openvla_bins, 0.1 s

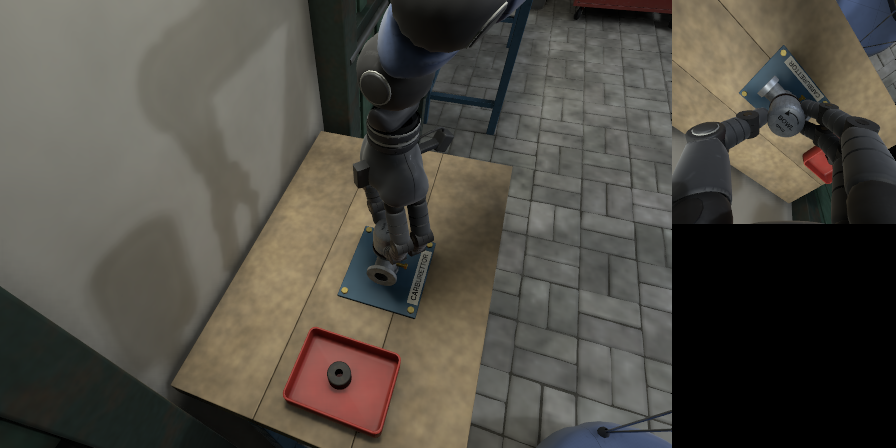R 80 9 608, 8 61 79, 39 71 -59, 38, tips 0 -30 176, 15 30 178, -15 31 177. Camera 599, -8 -61 -79

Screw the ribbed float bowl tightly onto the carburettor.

128 128 128 130 149 156 39 128 128 128 128 128 128 128 128 128
